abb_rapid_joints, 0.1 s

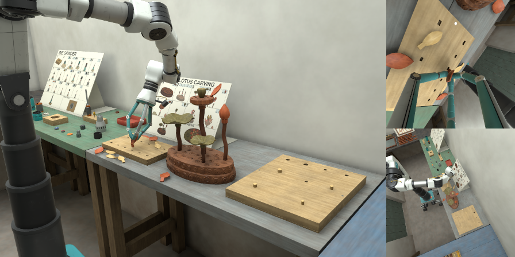R joints 80 12 -127 62 -59 74 34, 422 -32 76, -50 -5 -87, -86 -8 50, 4, tips 0 -13 199, 3 4 199, -5 4 199. Torso joints 487. Base. Camera -303 -1208 543, 63 71 -31, 74 -68 -4
MoveAbsJ [80.0,12.4,-127.0,62.0,-58.7,74.4,34.2], vmax, fine, tool0;
g_MoveTo 3.9;
Set_thumb [0.0,-13.2,199.0];
Set_index [3.4,4.3,199.1];
Set_middle [-4.9,4.0,198.7];
Set_torso [486.7];
Set_base [0.0,0.0,0.0];

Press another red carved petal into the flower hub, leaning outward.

MoveAbsJ [81.3,13.1,-126.6,63.7,-58.6,75.0,35.0], vmax, fine, tool0;
g_MoveTo 4.0;
Set_thumb [0.0,0.1,194.6];
Set_index [-11.8,-6.4,191.7];
Set_middle [9.2,-5.0,192.0];
Set_base [0.1,0.0,0.0];
